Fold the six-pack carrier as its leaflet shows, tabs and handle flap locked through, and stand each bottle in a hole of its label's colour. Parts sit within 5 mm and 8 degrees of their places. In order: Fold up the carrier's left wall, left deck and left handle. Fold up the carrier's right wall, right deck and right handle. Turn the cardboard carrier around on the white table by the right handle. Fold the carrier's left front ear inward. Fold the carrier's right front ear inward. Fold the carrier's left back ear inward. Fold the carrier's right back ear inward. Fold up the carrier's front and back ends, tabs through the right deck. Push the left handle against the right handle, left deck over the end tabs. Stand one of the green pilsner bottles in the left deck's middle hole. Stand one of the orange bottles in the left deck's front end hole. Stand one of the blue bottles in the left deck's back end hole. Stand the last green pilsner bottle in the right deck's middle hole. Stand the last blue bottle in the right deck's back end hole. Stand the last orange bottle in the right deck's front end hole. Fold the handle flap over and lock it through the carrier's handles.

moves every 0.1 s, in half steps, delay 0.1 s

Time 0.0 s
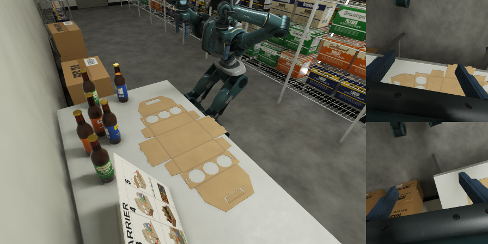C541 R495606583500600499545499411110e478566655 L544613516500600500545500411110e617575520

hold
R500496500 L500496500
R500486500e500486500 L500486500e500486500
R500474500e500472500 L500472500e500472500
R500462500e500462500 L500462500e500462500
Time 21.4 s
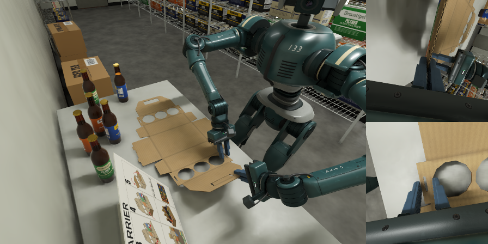C541 R541669390520592466414500449021e508584472 L544653359464562569471422555002e633587331

hold
hold
hold
R500500500500498500519
hold
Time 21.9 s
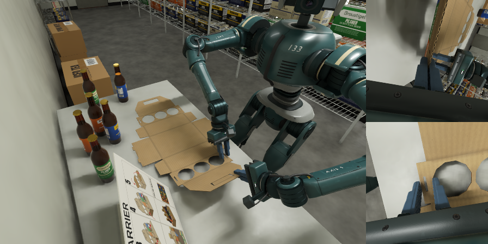C541 R541670390520592467414500449021e508584472 L544653359463561570472421554001e633587331

hold
hold
hold
hold
hold
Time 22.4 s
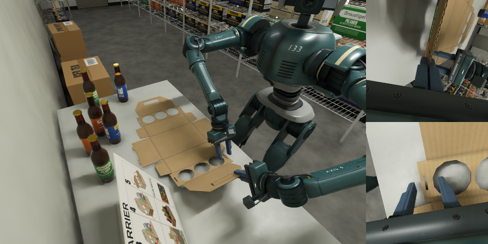C541 R541670390520592467415500448040e508584472 L544653359463562570471421555001e633587331

hold
R497484512500506500503
R487456531503516501500
R480454550505530502510
R484482559507546501500
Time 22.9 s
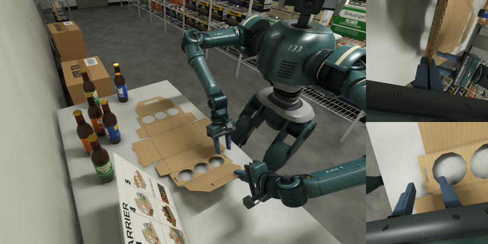C541 R539663395517593466410500456048e506580475 L544653359463562569471421555001e633587331

R487502562507556501511
R486508565507562501500
R485508567505564502511
R487508566505562502500
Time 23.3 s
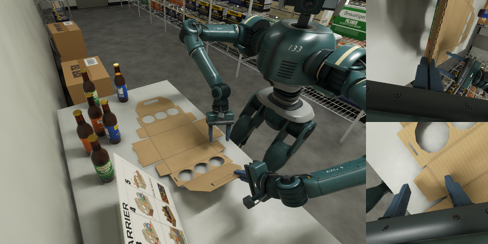C541 R536664409501594467400500497067e504572482 L545653359463562569471421555001e633587331

R486508565503562503511e489508531
R486508565499562503500e490516533
R489508566497562503511e489526535
R487508566495562504500e491532534
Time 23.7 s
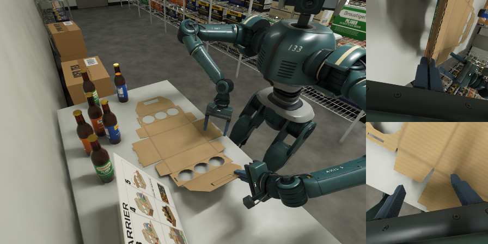C541 R533665424484594470410498543087e502574490 L545653359463562569471421555001e633587331

R486506565493560505511e493530534
R487506566492560506500e495530530
R490518559493554505506
R491540545495542504500 L500500500
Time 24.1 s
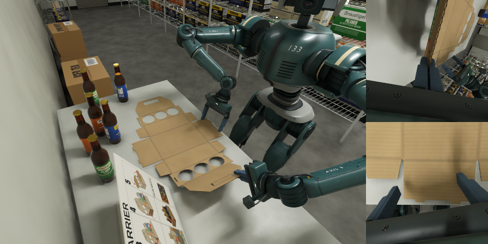C541 R530667438468592476438499578107e500581497 L544653359463562569471421555001e633587331

R495546528497526503500
R498538512499512503500
R501524502
hold
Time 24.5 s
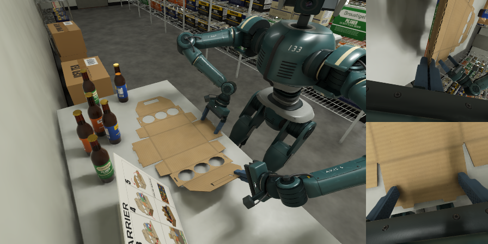C541 R529675443463590480452500588108e500590499 L544653359463562569471421555001e633587331

hold
R500510500 L491470515494500496500e497476499
R500514500e501506497 L482440529486502493500e493452499
Re500504496 L477428538483502492500
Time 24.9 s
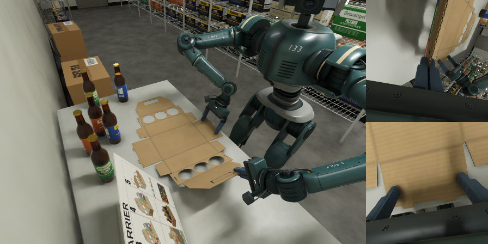C541 R529675443462590480452500588108e500591499 L544648361464565567470424558001e633585331

R500516500 L477430542485502491500
L475436548485502491500
R500514500501498497500 L471440556485502491500
L469446561485502491500
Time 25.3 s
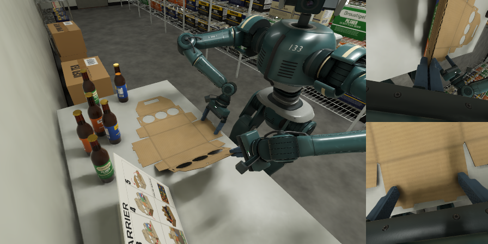C541 R529675443462590480453500588108e500591499 L539634368470576557465436568001e629574331

L469450565485502491500
L469456570485502491500
L468462572487502490500e437444531
L464470574490502491500
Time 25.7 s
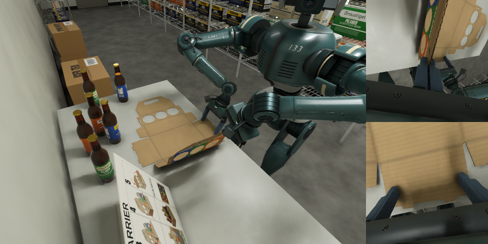C541 R529675443462590480453500588108e500591499 L533623381475586545461448576001e619562335

L463476577491502493500
L464482578493502494500
L462486579496502495500
L461498582498502494500
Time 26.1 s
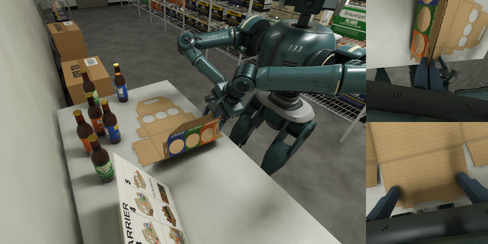C541 R529675443462590480453500588108e500591499 L525617396479591537459458581001e605552344

L462510579498502494500
L464522578498502494500
L465530576495502493500
L466540573
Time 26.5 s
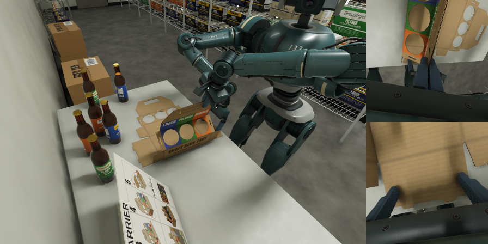C541 R529675443462590480453500588108e500591499 L516619412481593533458462583001e591548355

L469548565503502497500
L477556549517502504500
L485564532528502510500e489556479
L490568522531502513500e497570467
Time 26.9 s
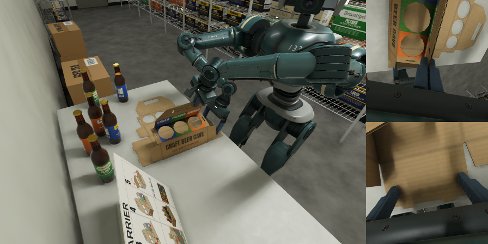C541 R529675443462590480453500588108e500591499 L510629424478590538460456580001e580553362

L491572519531502513500
L491578519531502513500
L492576517529500512500
L498550510518500507500
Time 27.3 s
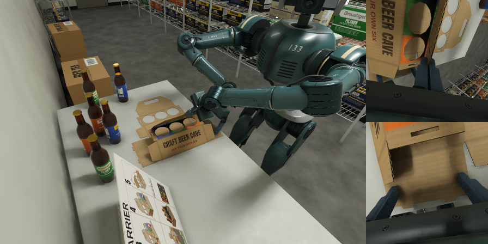C541 R529675443462590480453500588108e500591499 L508643429469575558466434567001e580570355

L501520502
hold
hold
hold
hold
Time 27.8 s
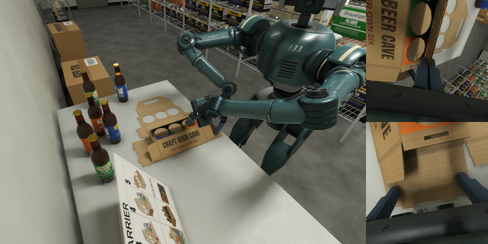C541 R529675443462590480453500588108e500591499 L507647430467571562468429563001e581579353

hold
hold
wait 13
L501502502497502497500
L501494502487502490500
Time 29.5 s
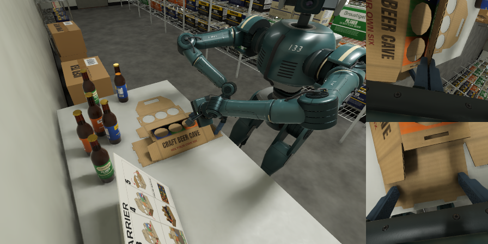C541 R529675443462590480453500588108e500591499 L507647430467571562468429563001e581579353

L501488502476502484500
L503486501471502482500
L506488498470502480500
L507492495468502481500
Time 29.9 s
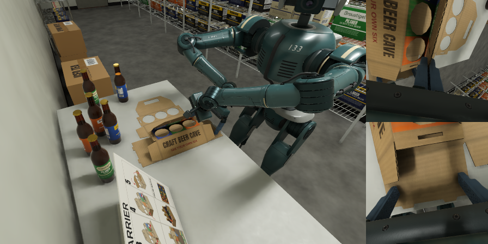C541 R529675443462590480453500588108e500591499 L507645430472581551463442573001e576568360

L507498497468502481500
L506500498468500481500
L506502498469500478500
L507506495469502478500
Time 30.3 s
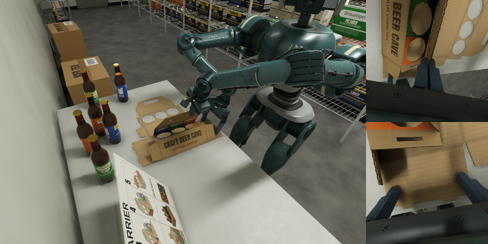C541 R529675443462590480452500588108e500591499 L508643429482594530457465584001e571558371

L507510497470502480500
L509512496470500480500
L508514494470500480500
L507512497481500486500
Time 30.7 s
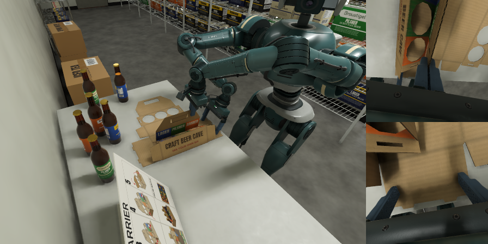C541 R529675443462590480452500588108e500591499 L508644428494600508455490589001e566556384

L506508499
L506506499500500496500
hold
hold
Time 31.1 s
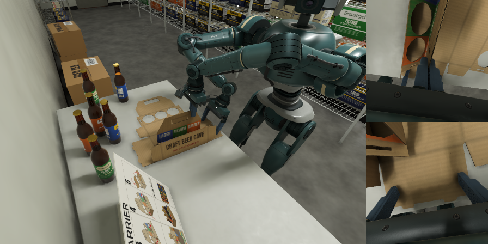C541 R529675443462590480452500588108e500591499 L509644427498600499454500589001e565556389

hold
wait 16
L503500503506500498500
L504470500514500503500
L506438498525500509500
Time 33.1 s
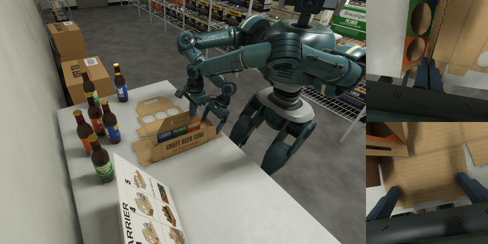C541 R529675443462590479452500588108e500591499 L509644427498600499454500589001e565556389

L512424486528500510500
L518430475525502509500
L522436465525502509500
L524444459522500506500
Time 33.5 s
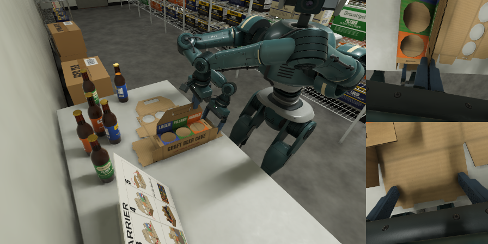C541 R529675443462590479452500588108e500591499 L511629424489598517456480587001e574548374

L514468472514500503500
L505492491
hold
hold
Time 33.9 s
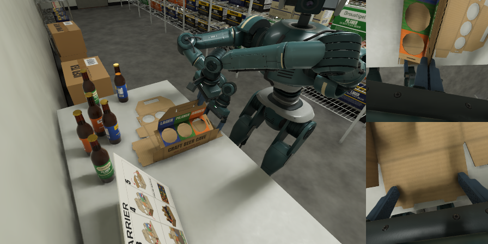C541 R529675443462590479452500588108e500591499 L514622418484595527457469585001e583547364

R484480509499498492496 L500502500500500496521
R467450519496496486488
R446444527493496479500
R433460537490496472488e521462652 L502492499500502500515
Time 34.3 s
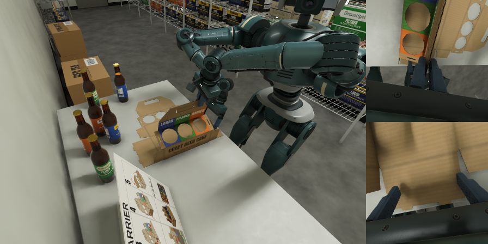C541 R525670445467592478451503587098e499585507 L514622418486595527456470585013e582547364

R424468541487494471500e538488660 L506456489e501496497
R422468542487494471491e546490628 L505426485500504500505e524480490
R423468539487494471500 L482444508495522504500
R421466540487494471491 L456480540488542507503
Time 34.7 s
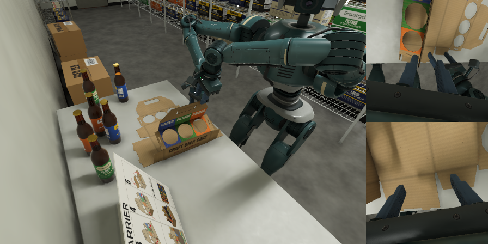C541 R510662455488595470451521585078e506579539 L514613416487595527458470586033e585545363

R422470542487494471500 L447522559482554508500
R422468542487494471491 L453548559480558509504
R426466540489494470500 L479570548482560508500
R432468535488494472500 L502586536483560505503
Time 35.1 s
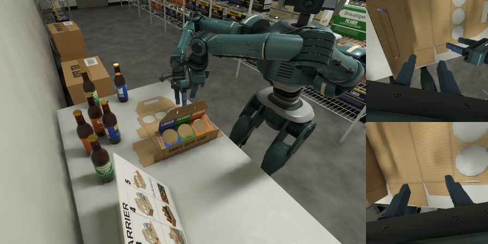C541 R492655464510591461455540580060e513579551 L505615427490598520495479598040e573550375

R457480522492496482500 L520596526484560504500
R487494505 L528598521486558504503
L534600518486556502500
L534598518487554501503e482538519
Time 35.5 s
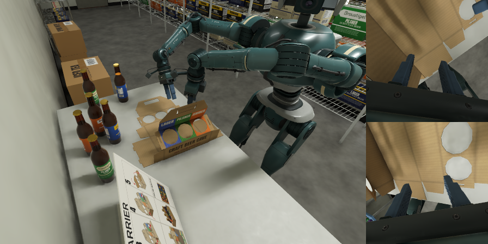C541 R482650469524586456459550576060e513580550 L508635434495599512540491591046e567559380

L534600518487556501500e483540520
L535598516488556498503e483544522
L535596516488556498500
L531590517488552498500e486556523
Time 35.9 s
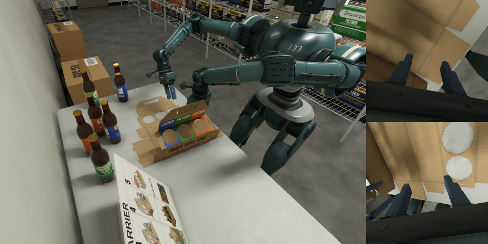C541 R482650469524587456459550576060e513580550 L516657438499600504575498566052e562569385

L520554511493532499500e493542509
L507518501e497516503
L499500498
hold
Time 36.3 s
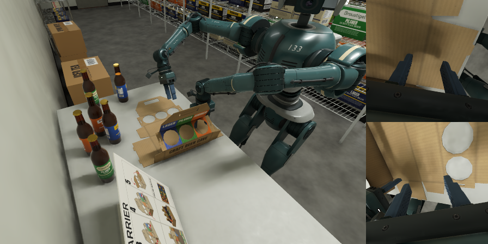C541 R482650469524587456459550576060e513580550 L520669440500600499589500545052e561577388

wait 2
L500500500 B500499500
B500495500
B499489500
B499484500
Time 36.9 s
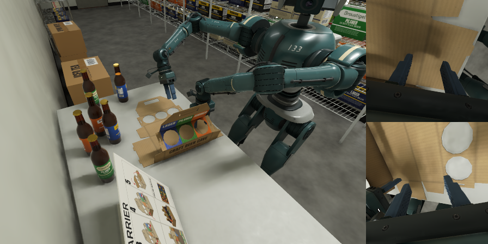C541 R482650469524587456459550577060e512580551 L520669440500600500589500546052e560577389

B499479500
B499474500
B499471500
B498469499
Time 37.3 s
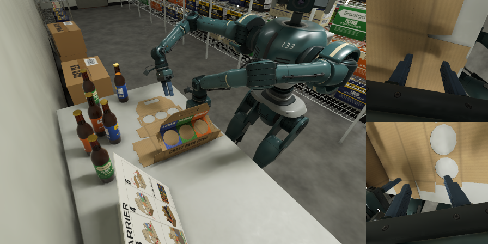C541 R478650477524587456459550577060e508580559 L516669448500600500589500546052e556577397

B498467499
B498465500
B498464500
B498465500
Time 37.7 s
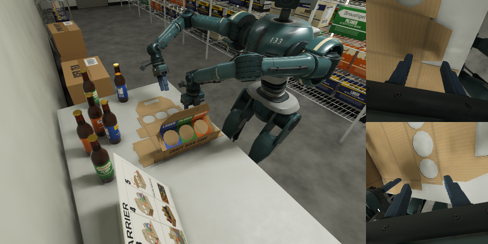C541 R471650491524587456459550577060e501580572 L509669462500600499589500545052e549577410

B499467500
B499469500
B499472500
B499476500
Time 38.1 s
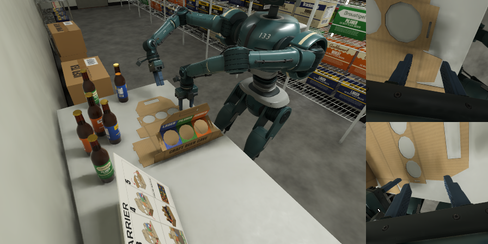C541 R464650504524587456459550577060e494580585 L502669475500600499589500545052e542577423

B499480499
B499485499
B499490500
hold
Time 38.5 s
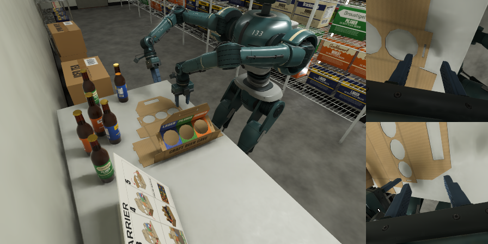C541 R460650513524587456459550577060e490580594 L497669483500600499589500545052e538577431

hold
hold
hold
hold
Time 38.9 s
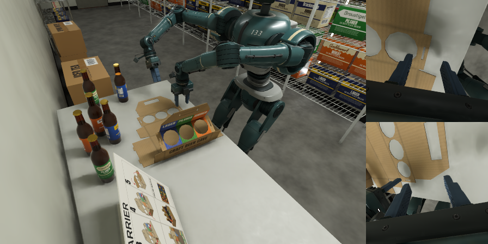C541 R460650513524587456459550577060e490580594 L497669484500600499589500545052e537577432

L491526495500500500494e501532493
Re500500500 L485548489e500558496
L488544492
L495526498
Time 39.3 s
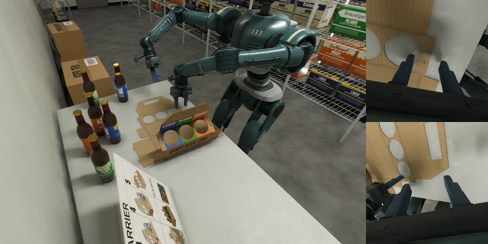C541 R459650513524587456459550577060e490580594 L495675483500600500589500545046e537583432

hold
L500504500
hold
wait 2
L500502500501500502460
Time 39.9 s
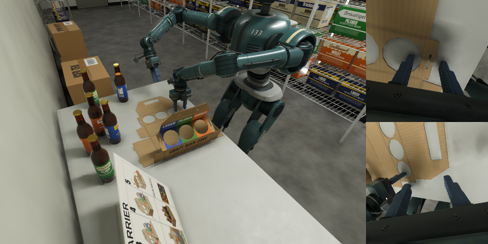C541 R459650513524587456459550577060e490580594 L495678483500600500589500545046e537586432

L500502500501500502460
L499502498500500500460
L497502497500500500465
hold
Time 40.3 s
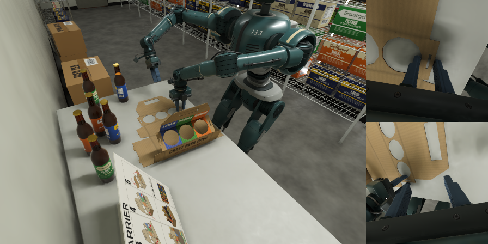C541 R459650513524587456459550577060e490580594 L495678483501600500589499545023e537586432

hold
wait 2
L500502500501500502500
L500496500509500505500
L500488500517500510500
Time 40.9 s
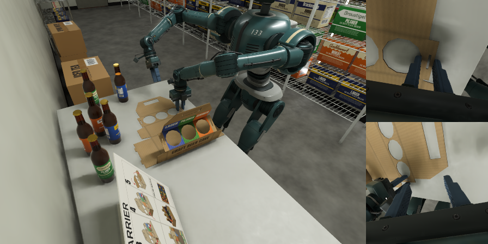C541 R459650513524587456459550577060e490580594 L495677483500600501589500545022e537586432

L499484498521500513500
L499482498523500512500
L499482498524500511500
L501482497525500513500
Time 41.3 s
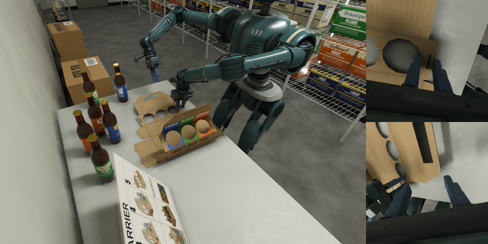C541 R459650513524587456459550577060e490580594 L495674483491598517589500545022e541584422

L504484498525500513500
L501486497523498512500
L501492497514498507500
L500496500
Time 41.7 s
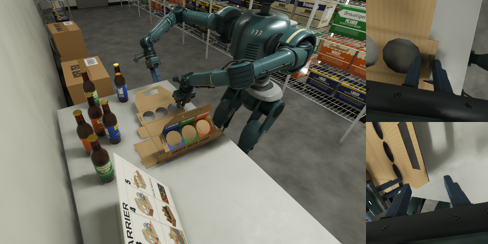C541 R459650513524587456459550577060e490580594 L495671482482593533589500546022e546585411

hold
hold
R506518482489496494500
R511536465475494487489
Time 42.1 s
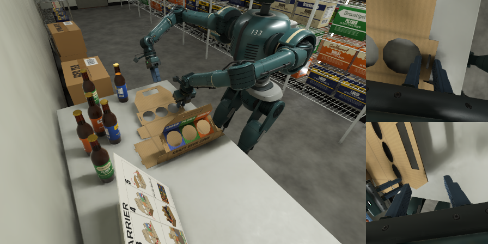C541 R460650513524586455459551576060e490580594 L495670482482592534589500546022e547585410

R518530455471496484500
R524512455474498485478
R520492465477500488500
R512480477481502491482 L500500500
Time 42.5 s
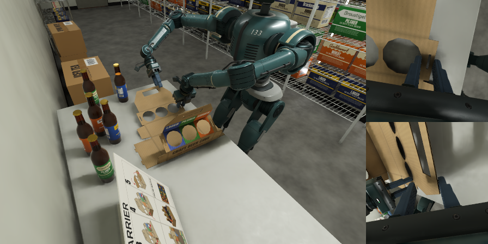C541 R464655504535572440464569563036e487586591 L495670482482592534589500546022e547585410

R510474483483500490500
R511478485485500491500
R505486491491500495500
R504494498497500497500
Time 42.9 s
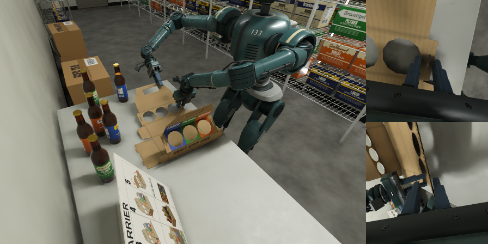C541 R466650500539562432469578554022e488588591 L495670482482592534589500546022e547585410

R500498500
R500500500500500500478
hold
hold
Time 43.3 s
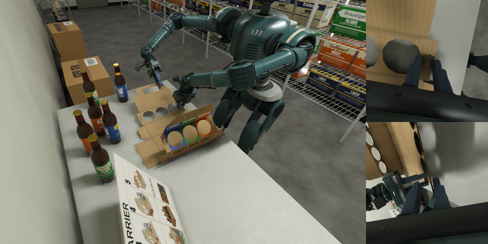C541 R466650500539562432469579553018e488588591 L495670482482592535589500546022e547586410

hold
hold
hold
hold
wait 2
